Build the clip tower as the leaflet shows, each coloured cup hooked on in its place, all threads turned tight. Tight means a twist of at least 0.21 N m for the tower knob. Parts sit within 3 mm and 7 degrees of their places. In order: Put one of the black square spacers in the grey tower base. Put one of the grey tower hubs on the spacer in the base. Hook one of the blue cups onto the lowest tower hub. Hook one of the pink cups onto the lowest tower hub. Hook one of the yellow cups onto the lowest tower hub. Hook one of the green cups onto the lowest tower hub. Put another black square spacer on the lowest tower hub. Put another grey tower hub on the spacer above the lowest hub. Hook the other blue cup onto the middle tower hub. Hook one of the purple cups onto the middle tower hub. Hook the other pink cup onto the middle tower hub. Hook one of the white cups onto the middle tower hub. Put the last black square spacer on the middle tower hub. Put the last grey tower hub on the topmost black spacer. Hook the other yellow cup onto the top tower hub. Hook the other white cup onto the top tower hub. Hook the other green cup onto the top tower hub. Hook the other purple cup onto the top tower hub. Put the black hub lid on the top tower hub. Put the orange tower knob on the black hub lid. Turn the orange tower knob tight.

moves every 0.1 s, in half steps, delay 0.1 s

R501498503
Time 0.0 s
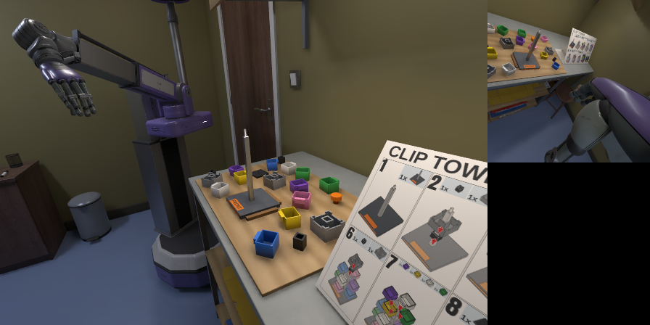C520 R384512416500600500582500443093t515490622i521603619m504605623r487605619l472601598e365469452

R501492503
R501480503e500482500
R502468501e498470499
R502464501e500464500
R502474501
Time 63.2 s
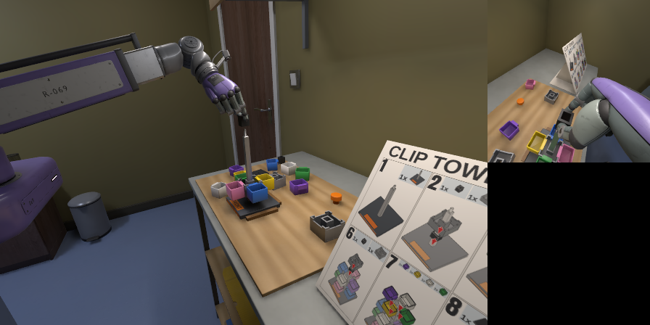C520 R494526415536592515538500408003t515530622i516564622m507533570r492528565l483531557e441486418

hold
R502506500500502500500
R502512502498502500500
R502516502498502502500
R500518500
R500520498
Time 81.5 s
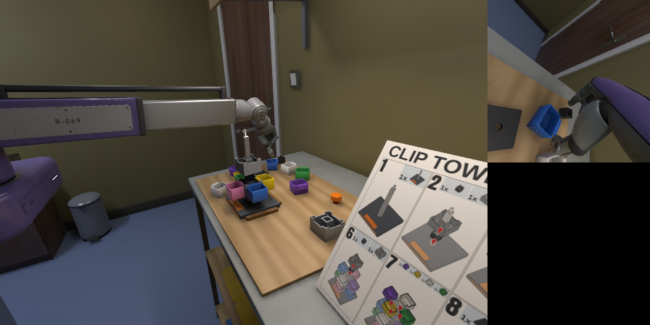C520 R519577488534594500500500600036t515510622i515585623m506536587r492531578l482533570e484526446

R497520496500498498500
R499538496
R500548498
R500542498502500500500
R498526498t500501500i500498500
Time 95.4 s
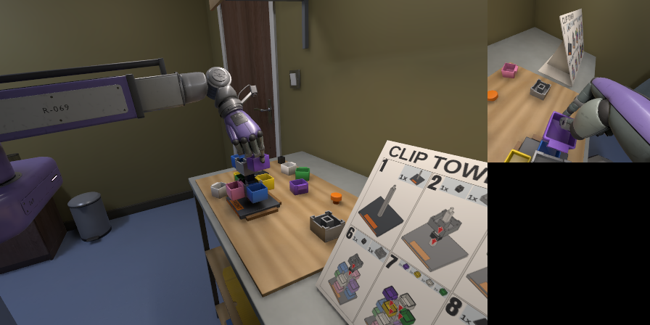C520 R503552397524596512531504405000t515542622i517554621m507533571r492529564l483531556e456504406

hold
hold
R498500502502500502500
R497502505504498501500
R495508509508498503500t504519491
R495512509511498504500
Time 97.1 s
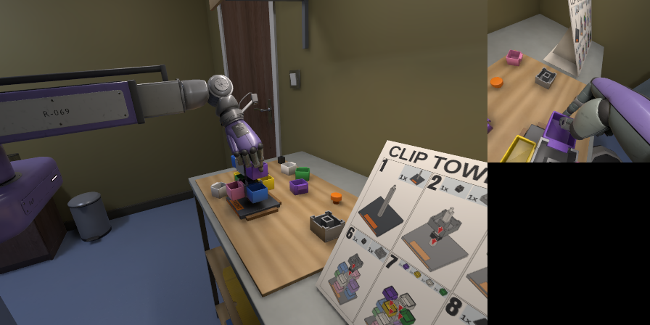C520 R502559400519596521533514406000t516542622i517554621m507533571r492529564l483531556e457508404

Rt500499500m500500501r499500500
Rm500500499r500500499
Rt500499499i500500501m500500499r500500499
R498496498
R498484498t500495500i499504501m500500501r500500501l500500501
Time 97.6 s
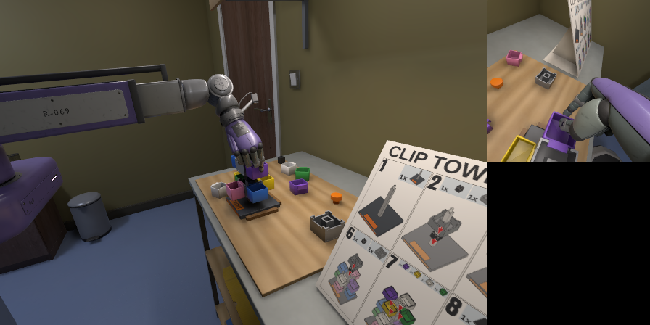C520 R502559400519596521533514406000t515539623i517556621m507533571r492529565l483531556e457508404

R500468498t500493500i499507501m500501507r500500503l500500502
R506456497500498500500t500492500i499508501m500502509r499501509l500500509
R515456494498496502500t500500499i499500500m500502509l500500506
R542472484495492509500t500499500i500501500m500502507l499501509
R571492474490488516500t500496500i500503501m500501506r500501503
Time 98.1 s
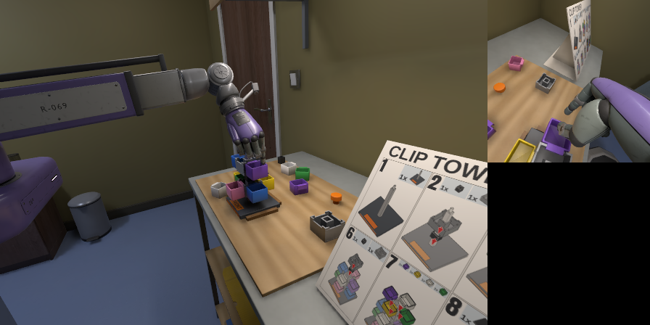C520 R504551399518596520534513407000t515533622i516562622m507535581r491529573l483531563e458502404

R602518463485482520500t500492500i499508501m500501505r500501503l500501506
R618536452479474525500t500490500i499510501r500501503
R623554446476468530500t500489500i500511500r500501502
R619566444472466530500t500488500i500511500
R611574443470464529500t500488500i500511500l500501501
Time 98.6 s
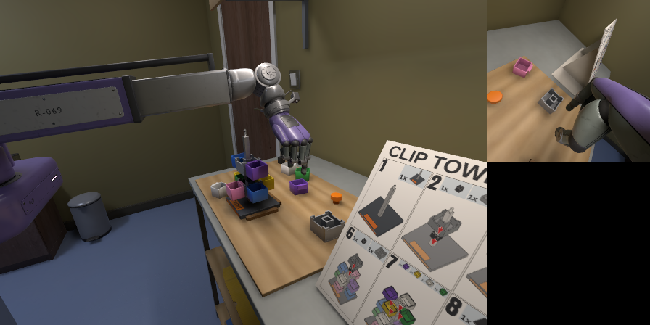C520 R529558389495600507549508413019t515521622i515575623m507536586r492531578l482532570e487505401

R605574444467464525500t500491500i500509500
R592568450471468520500
R575558459474474516500
R550540470481482511500
R530524482487488506500t500499500
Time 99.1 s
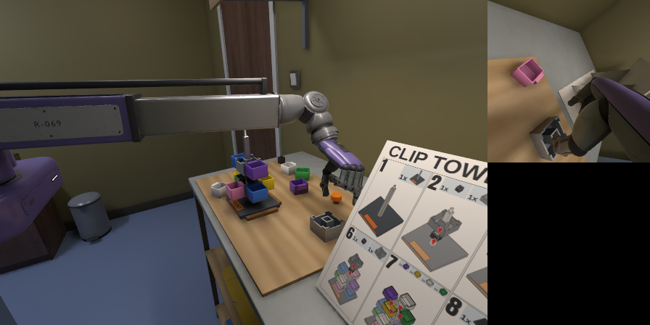C520 R551574376477595480569501427035t515511622i515585623m507536586r492531578l482532570e514521398

R513512490
hold
hold
hold
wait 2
R498496500
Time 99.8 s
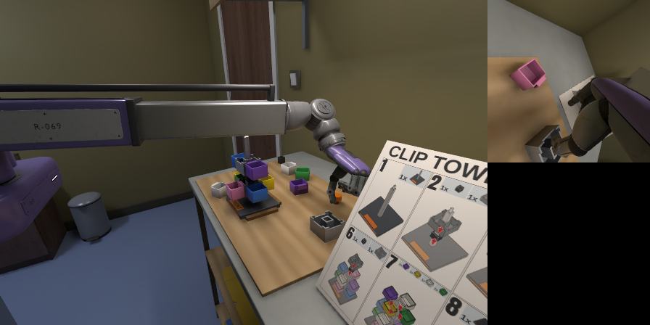C520 R553577375476594475571500430036t515510622i515585623m507536586r492531578l482532570e519526398

hold
hold
hold
B501500500
B508499500
B521498500
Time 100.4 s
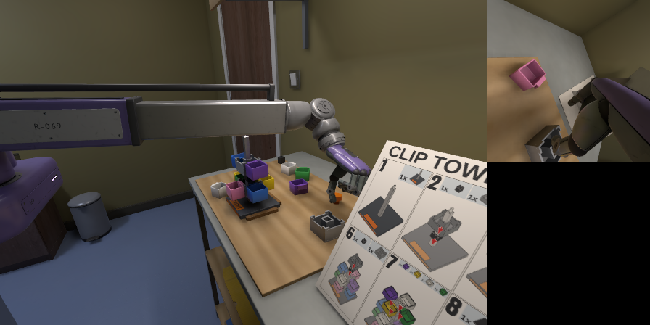C520 R554576375476594476571500430036t515510622i515585623m507536586r492531578l482532570e519525398

B535498500
B544497500
B546497500
B540497500
R496496499 B531498500
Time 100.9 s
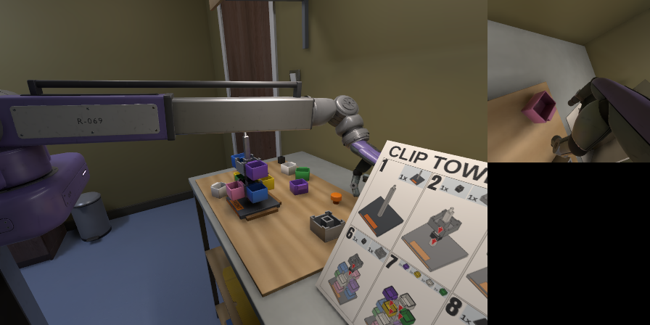C520 R573577381476594476571500430036t515510622i515585623m507536586r492531578l482532570e535526404

B516499500
hold
hold
hold
hold
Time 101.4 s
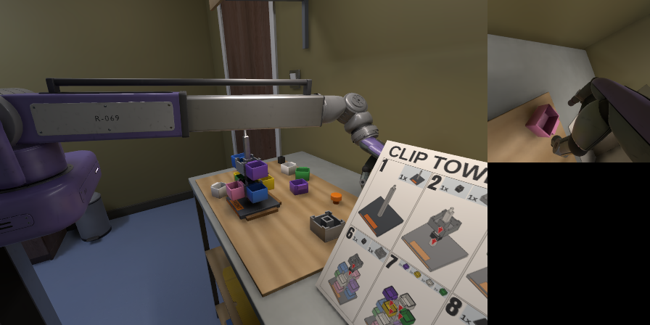C520 R577576383477594476571500430036t515510622i515585623m507536586r492531578l482532570e542525406

hold
hold
hold
R498508498
R498522498
R498540498500498500500
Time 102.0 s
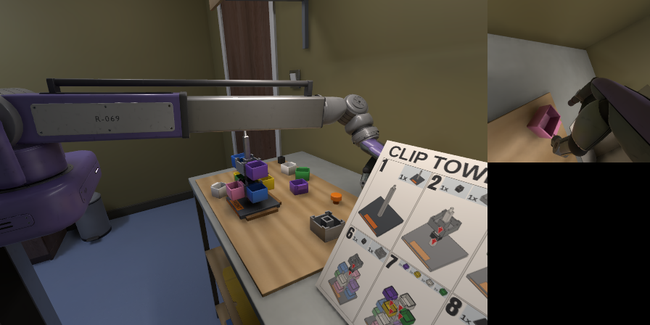C520 R578578383476594476571500430036t515510622i515585623m507536586r492531578l482532570e543526406

R498550498
R495546497
R496532499t500502500i500498500
R498514498t500506500i500495500
Rt500509500i500492500
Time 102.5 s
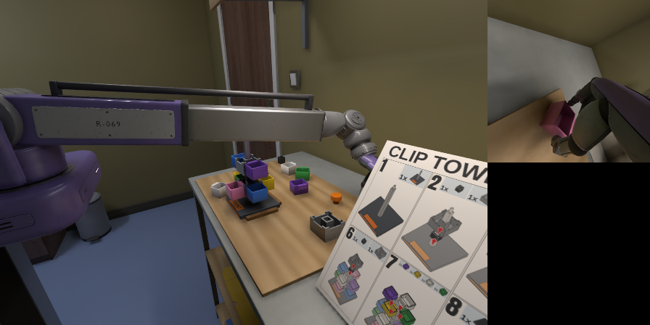C520 R577588383476594475572500430034t515511622i515584623m507536586r492531578l482532570e542535406

Rt500510500
Ri500494500
Rt500497499i500496500
Rt501501499i501491500m500499498r500499497l501499498
Rt501507498i501487499m500498496r500499496l501499496
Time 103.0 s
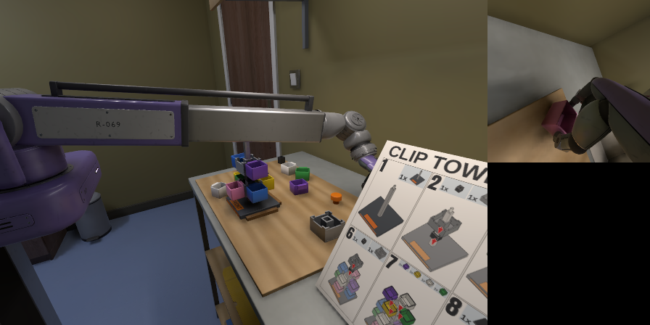C520 R577588383477594475572500430027t515515622i515578623m507536586r492531578l482532570e542535406

R498490498t501510498i501490499m500498496r500499496l502499496
R498474498t501514498i501488499m500498496r500499496l502500496
R497448492500502500500m500498496r500499496l502500496
R491422481500504500500m500499496r500499496l501499496
R485406466500508500500m500499496r500499496l500499496
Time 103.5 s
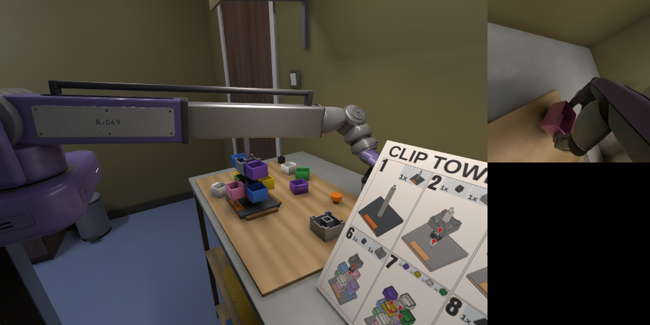C520 R577582382476594475571500430024t515516622i516576623m507533580r492530573l484531563e542532406

R481406454500510500500m500499496r500499496l500499496
R482422456500508500500m500499496r500499496
R487444468500506500500m500499496r500499496l501500498
R491470481m500499496r500500496l500501498
R497486490
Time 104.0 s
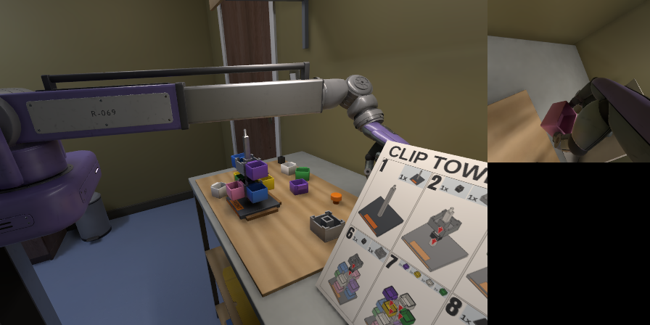C520 R574564374475594477567500426023t515515622i516576623m507532574r492528567l484530558e540515399

Rm500500497r500500497
hold
hold
Rm500501499r500501498 B500502500
B499509500
B499519500
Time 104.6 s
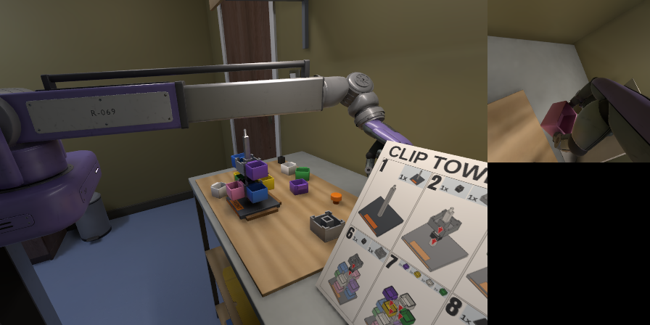C520 R573563373475594477567500426023t515515622i516576623m507532570r492529565l483531556e540514398

B498530500
B498539500
R496496503 B497547500
B496555501
B496561501
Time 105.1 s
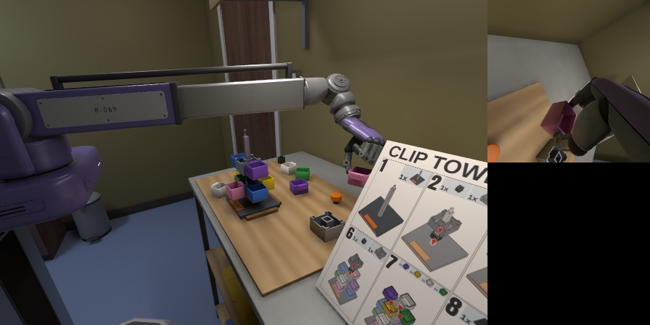C520 R566563388475594477567500426024t515516622i516576623m507533570r492529564l483531556e533514413

B496566500
B496570500
B495571500
B495571501
B495569501
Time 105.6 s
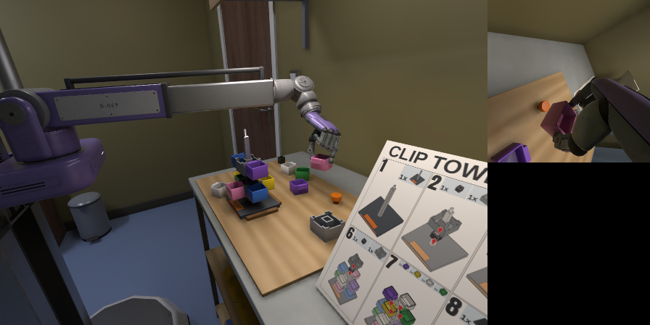C520 R549563423475594477567500426024t515516622i516576623m507533570r492529564l483531556e518514444

B496565500
B496562500
B497555500
B497548501
B497539500
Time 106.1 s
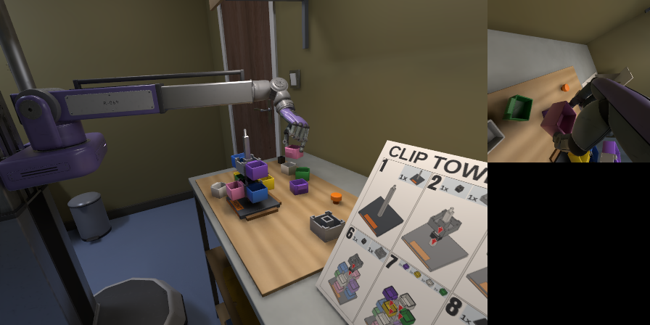C520 R535563452475594477567499426024t515516622i516576623m507533570r492529564l483531556e503514475

B498529500
B499520500
hold
hold
hold
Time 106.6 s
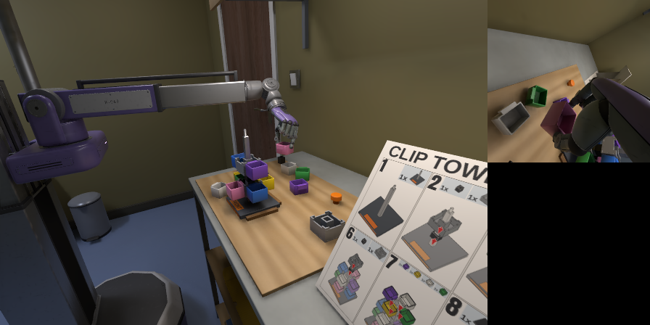C520 R530563463475594477567499426024t515515622i516576623m507533570r492529564l483531556e497514487

hold
hold
R495492480500504500500
R492484457500508500500
R478472430500512500500
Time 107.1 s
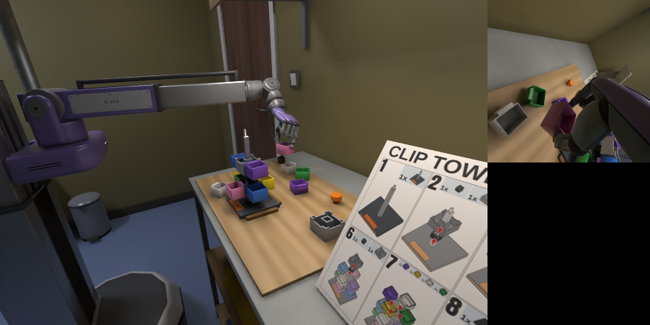C520 R530563461475594477567500425024t515515622i516576623m507533570r492529564l483531556e497514486

R464464416500516500500
R451454400500520500500
R446450390500524500500
R444452387500524500500
R445460395500522500500
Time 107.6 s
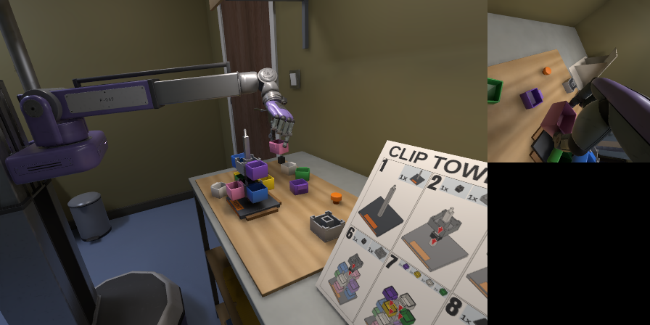C520 R522555441472594481555500417024t515515622i516576623m507533570r492529564l483531556e493506469

R448478416500518500500
R455496436498512500500
R464510461498506500500
R475514477
R487510492500502502500
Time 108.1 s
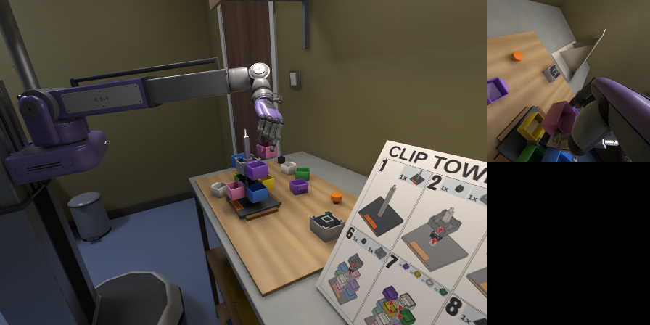C520 R511551422470594485544500410024t515516622i516576623m507533570r492529564l483531556e485503453

hold
hold
hold
R494502501
R490504499
R486510500498498498500
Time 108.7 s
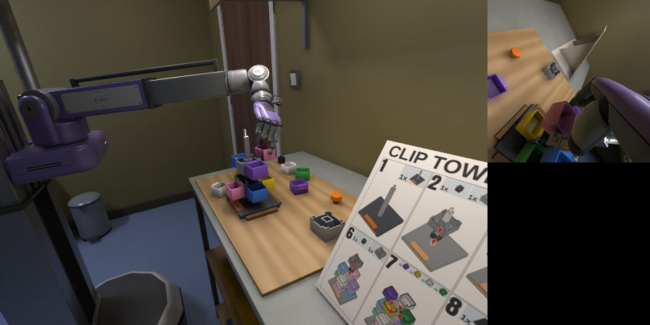C520 R509552421469594485543500410024t515516622i516576623m507533570r492529564l483531556e484504453

R486512498
R490516497
R496516499
R498516498
R498516500
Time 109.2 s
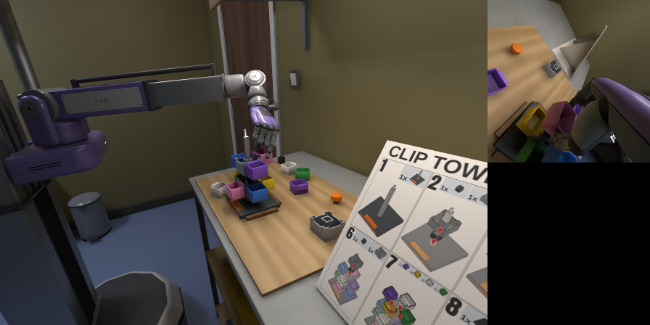C520 R507556421470594484544499410024t515516622i516576623m507533570r492529564l483531556e481508453

R498512500
R498508500
hold
R498500498
hold
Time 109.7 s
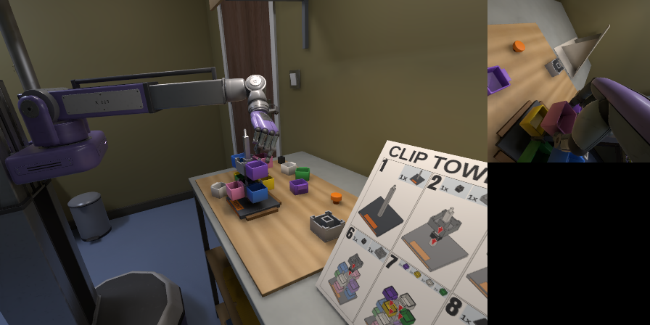C520 R507559421470594484544499410024t515516622i516576623m507533570r492529564l483531556e481510453

hold
Rt500506499i500494499
Rt499500500i500501500r500500499
Rt500499500r500500499
R498496500r499500500
Rt500499500i501500500r499500500
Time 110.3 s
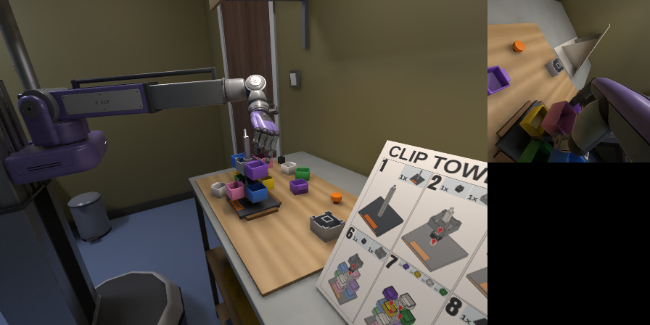C520 R507559421470594484544499410026t515514622i515578623m507533570r492529564l483531556e481510453

R498494500t500499500i500501500r500500499
R500482500t500495500i500505500m500500501r500500501
R500468500t500493500i500509500m500501508r500500503l500500502
R501460504t500495500i500507500m500501511r499501509l499500507
R504462512500500498500t500499500m500502511l499501511
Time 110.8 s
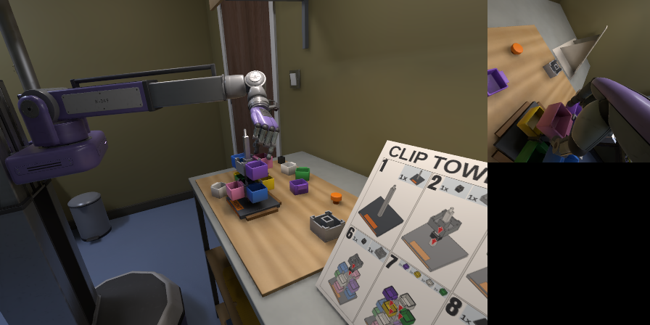C520 R507555421470594484544499410035t515508622i516584623m507533575r492529567l483531558e481508453

R517480534497498494500i499501500m499503508r499502508l500501507
R532506558497496492500t500502500i499499500m499503507r500502506l500501508
R546534584497494490500t500505500i500495501m500502504r500501503l500501504
R555550603496494486500t500501500i500499500m500501502r500501502l500501504
R558560613496494484500t500502500i500497500r500500499l500500501
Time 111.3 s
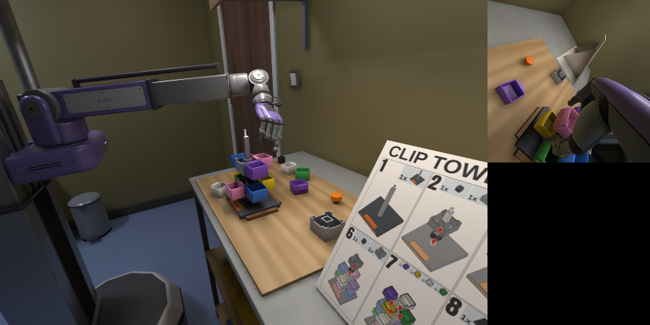C520 R514555433475595481546495412034t515511622i515584623m506536586r491531578l482532569e484507462

R559566617495494482500t500506499i500493500m500499497r500499497l501500499
R557566615495492482500t500511499i500488500m500498496r500499496l502499496
R554564613496492484500t500497500i500504500m500500501r500500501l500500501
R547558600496494486500i500507500
R540548583498496488500i500509500r500501502
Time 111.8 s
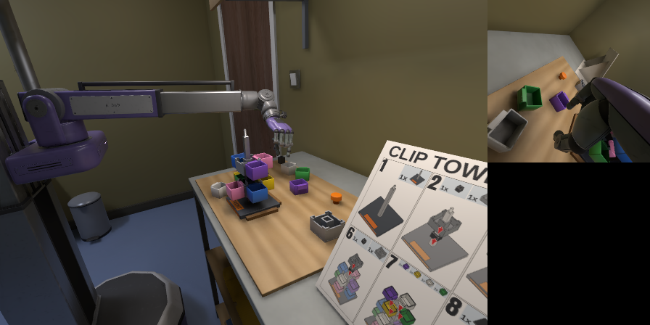C520 R529571461489596476550484415028t515515622i515579623m506535585r491531577l482531568e492522487

R527534559499496490500t500497500
R517520538
R506510517499498496500
hold
hold
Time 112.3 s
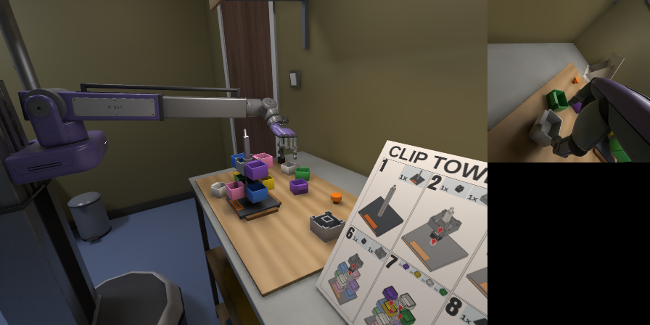C520 R534578472495597474551480416036t515510622i516585623m506536587r491532579l482532570e496531500

hold
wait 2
R500508498
R500520498
R500538498502500500500
R500548498
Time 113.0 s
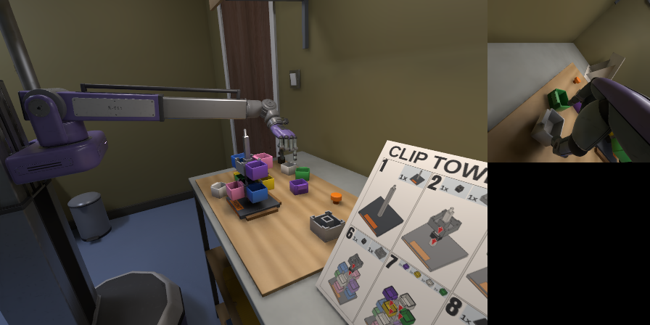C520 R535580472495597474551480416036t515510622i516585623m506536587r491532579l482532570e496533500

R500544498502498500500
R498530498t500501500i500498500
R498512498500500500500t500505500i500495500
Rt500508500i500492500
Rt500510500
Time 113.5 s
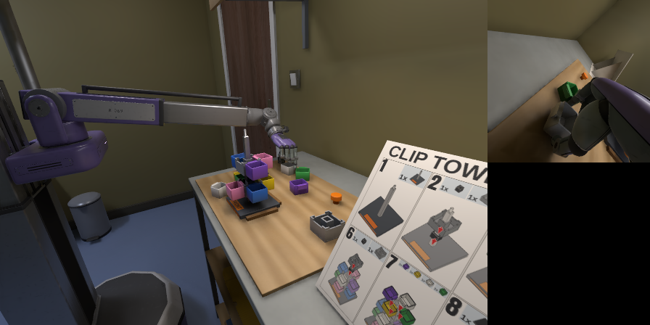C520 R535589472496597475551481416035t515510622i516584623m506536587r491532579l482532570e495540500

Rt500508500i499494500
Rt500499500i500495500m500500499r500499499
Rt501503499i501490500m500499497r500499496l501500498
Rt501508498i501486499m500498496l502499496
R498492500t501510498i501489499m500498496r500499496
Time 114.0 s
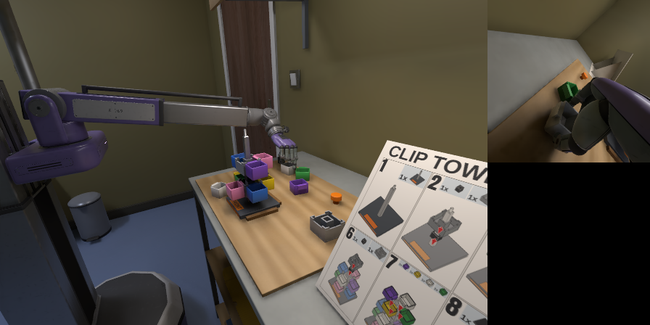C520 R535589472495597475551481416028t515514622i515577623m506536586r491531578l482532570e496540500

R498478500t501515498i501487499m500498496r500499496l502500496
R489456493500502500500m500498496r500499496l502500496
R471434484m500499496r500499496l501499496
R447418471498504500500t501514498m500499496r500499496l501499496
R424408460498504500500m500499496r500499496l500499497
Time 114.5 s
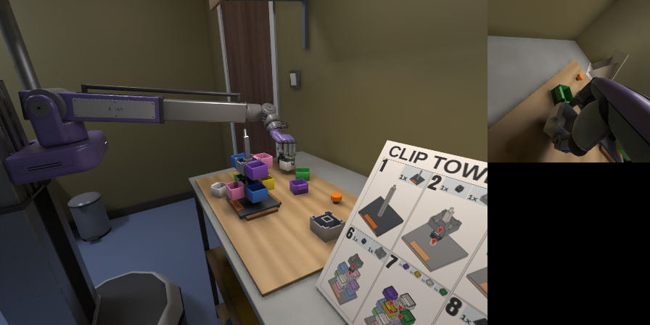C520 R533582471495597475550481416025t515514622i515575623m506533579r492530572l484531563e494534499

R410402450498506502500m500499496r500499496l500500497
R401402441498506502500m500499496r500499496
R400408435498506502500m500499496r500500496
R397412430498506500500m500500497r500500496l500501499
R398422422498506500500
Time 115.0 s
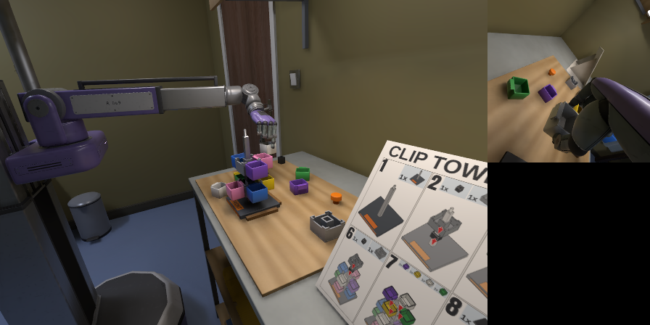C520 R512560460493596474547480414025t515514622i515575623m507532573r492528567l483530558e475515489

R400434409498506500500m500501498r500500497
R409452398498506502500
R415470383
R427492373500504500500
R443508367
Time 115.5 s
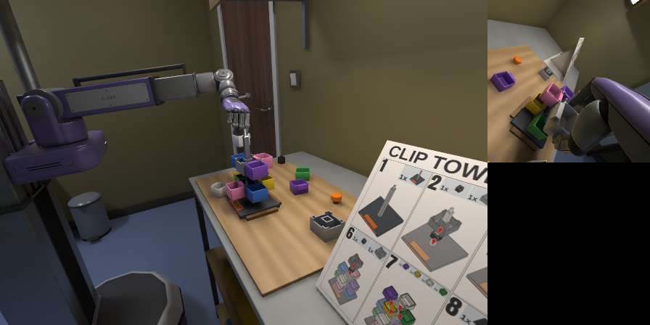C520 R489546437492596474544480412025t515514622i515575623m507532570r492528565l483531557e453503470

R460520376502502498500
R477530394
R494532426
R507530461500500500500
R510520484
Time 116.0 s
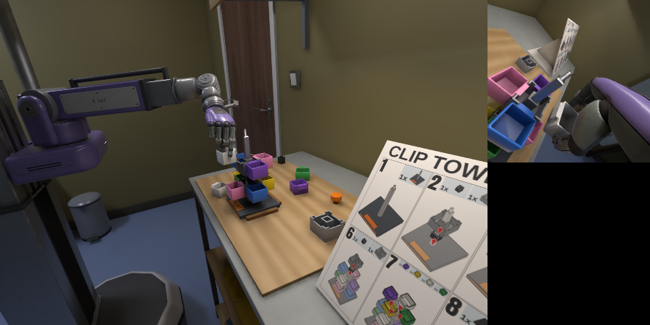C520 R481551411493597476542481411025t515514622i515575623m507532570r492528565l483531557e444507448

R506512497
hold
hold
R500498500
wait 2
R504498501
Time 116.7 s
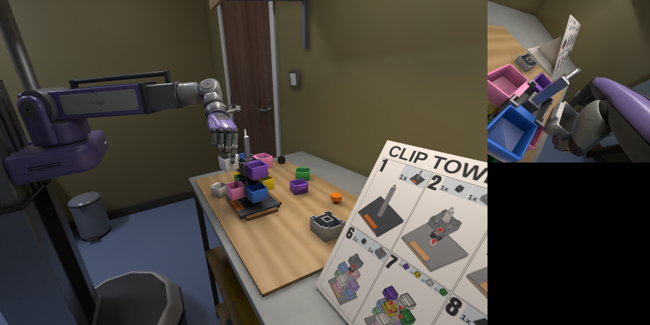C520 R482554409493597476542481411025t515514622i515575623m507532570r492528565l483531557e445509446

R508500503502500500500
R511506505504500501500
R510510503504500501500
R508514501504500501500
R504516499
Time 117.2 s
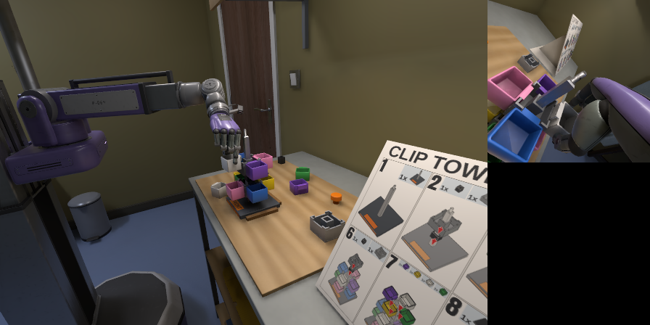C520 R484555410492597478543483411025t515514622i515575623m507532570r492528565l483531557e448510446

R500516500504500499500
R498516500502500500500
R498512500
R498510500
hold
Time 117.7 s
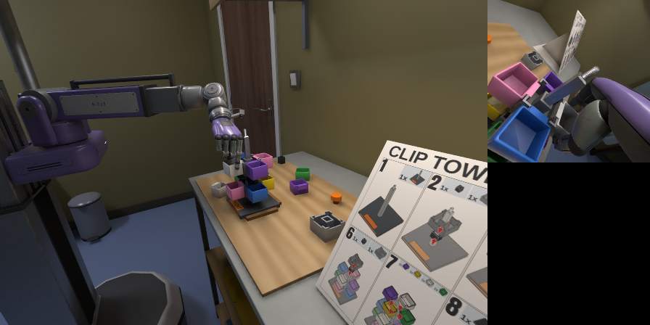C520 R485559410492598479543485411025t515514622i515575623m507532570r492528565l483531557e448512446

hold
hold
Rt501511498i500491499
R500496500t500504500i500497500r500500499
Rt500499500i500501500r500500499l500500499
Rr499500500l500500499
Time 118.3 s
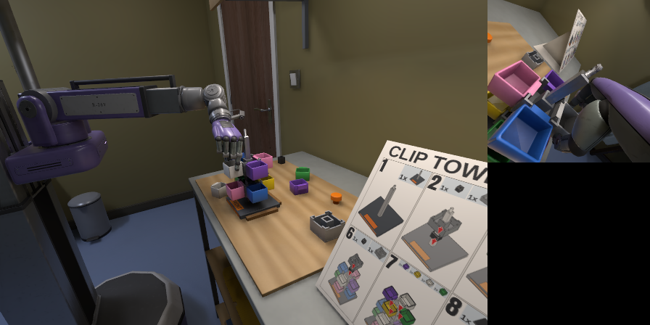C520 R485559410492598479543485411026t515513622i515575623m507532570r492528565l483531557e448513446

Rt500499500i500501500r499500500l500500501
R498496498r500500501l500500501
R498484498t500497500i500503500r501500500
R500466500t500504500m500504517r500503513l500502514
R502444502t501507500i500499500
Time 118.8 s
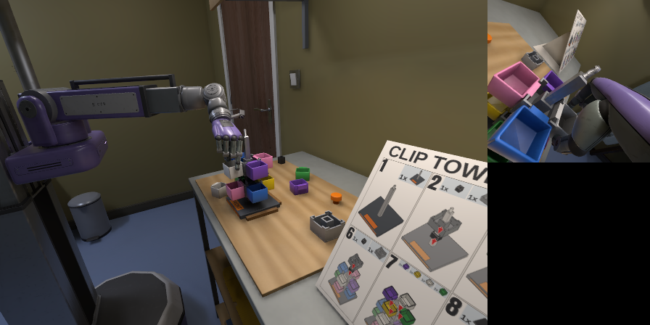C520 R484558410492598479543485411029t515511623i515578623m507532570r492528565l482531557e448512446

R508426503502500498500t501509500i500494500
R526410510505496491500t500504500i500493500
R548406524508492487500
R564416541512490482500l500500501
R573440556514490482500
